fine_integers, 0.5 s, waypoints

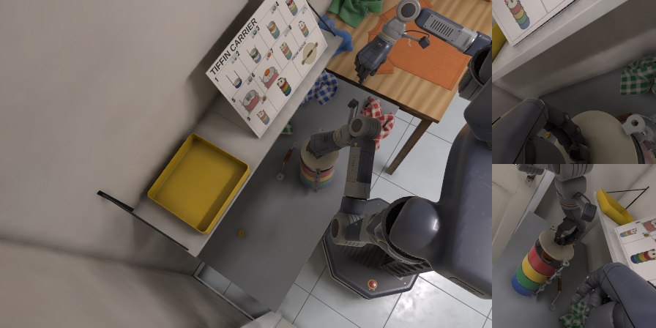R 375 -282 372, 3 13 -99, 25 96 14, 24, tips 15 20 124, 15 74 125, 6 44 74, -10 40 66, -22 39 60. L 390 -6 283, -1 4 -100, -88 -47 -1, 13, tips 14 -31 124, 24 -60 125, 6 -58 125, -10 -43 56, -22 -42 51. Base. Camera 207 446 1484, 29 -21 -93, -82 -55 -13
37530,-28166,37224,4037,30918,2161,2445,1510,1951,12413,1534,7419,12492,606,4373,7430,-1023,3986,6584,-2167,3860,5980,39039,-610,28287,-26659,15998,441,1276,1400,-3105,12428,2363,-5997,12504,580,-5764,12461,-991,-4300,5582,-2212,-4157,5076,0,0,0

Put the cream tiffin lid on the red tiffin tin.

37531,-28161,37226,4038,30916,2152,2466,1532,2008,12416,1522,7344,12487,611,4379,7420,-1030,3984,6571,-2138,3858,5993,39072,-611,27288,-26659,15989,442,0,1423,-5046,11808,2135,-4954,12131,602,-4793,11941,-1001,-4322,5577,-2156,-4175,5139,-5,-5,1
